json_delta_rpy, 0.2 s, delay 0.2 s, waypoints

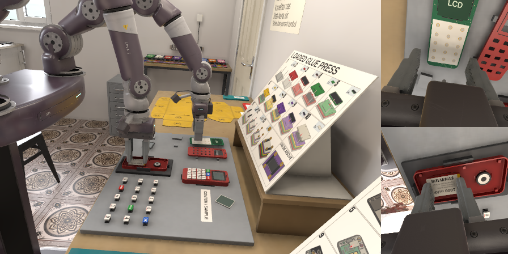R 353 -17 884, 0 0 -100, 100 0 0, 36. L 531 176 894, 1 0 -100, 7 -100 0, 70. Base. Camera 502 -679 1274, 0 92 -39, 100 3 7

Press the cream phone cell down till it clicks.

{"right": {"position": {"x": 0.2, "y": 0.7, "z": -0.3}, "rotation": {"roll": 0.1, "pitch": -0.3, "yaw": -0.7}, "grip": 0.00}, "left": {"position": {"x": -0.1, "y": -0.6, "z": 0.1}}, "base": {"forward": -0.3, "left": -0.2, "turn_left": 0.0}}
